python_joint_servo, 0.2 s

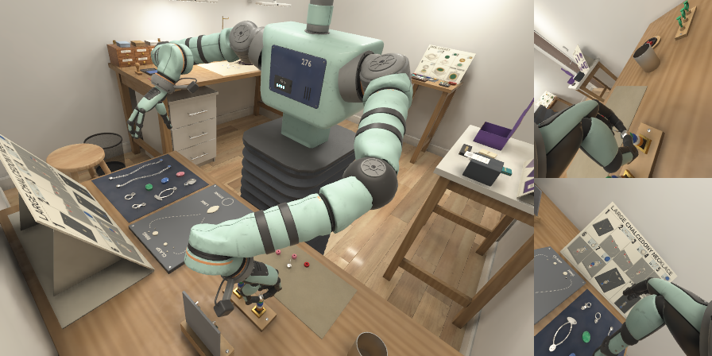R joints 43 66 -37 137 79 -107 103, 414 -217 219, 0 0 -100, 100 0 0, 81, tips 13 -10 103, 18 89 104, 3 90 105. L joints 63 39 -70 60 137 -141 -116, 468 283 54, 0 0 -100, 91 -42 0, 1, tips 17 -28 90, 16 -46 91, 6 -38 53. Torso joints 303. Base. Camera 727 472 582, -63 -52 -57, -69 72 10
right.servo_j([0.742, 1.158, -0.650, 2.382, 1.385, -1.876, 1.790])
right.gripper.move(0.081)
right.move_thumb(0.013, -0.010, 0.103)
right.move_index(0.018, 0.089, 0.104)
right.move_middle(0.003, 0.090, 0.105)
left.servo_j([1.108, 0.685, -1.220, 1.056, 2.384, -2.462, -2.033])
left.gripper.move(0.001)
left.move_thumb(0.017, -0.028, 0.090)
left.move_index(0.016, -0.046, 0.091)
left.move_middle(0.006, -0.038, 0.053)
torso.move(0.303)
base.move(0.000, 0.000, 0.000)

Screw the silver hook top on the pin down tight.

left.servo_j([1.108, 0.685, -1.220, 1.055, 2.384, -2.462, -2.033])
left.gripper.move(0.000)
left.move_thumb(0.018, -0.041, 0.083)
left.move_index(0.018, -0.035, 0.085)
left.move_middle(0.006, -0.037, 0.053)
